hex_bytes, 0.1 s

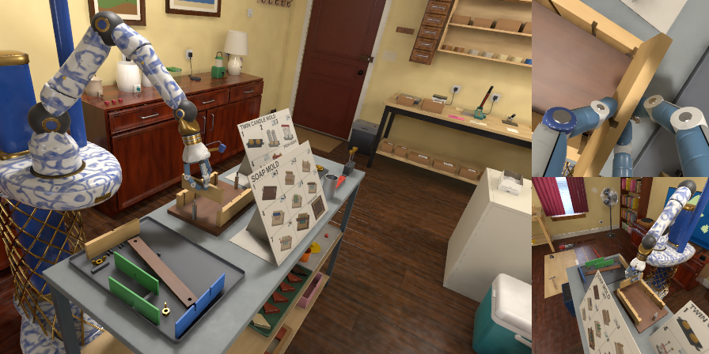R -137 567 955, 30 94 -16, -46 0 -89, 14, tips 0 -11 148, 13 11 147, -13 10 147. Base. Camera 1549, 6 47 88, 99 -13 0

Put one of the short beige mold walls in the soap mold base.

7E47FC851800800800FFD800800800800800800800800800800800800
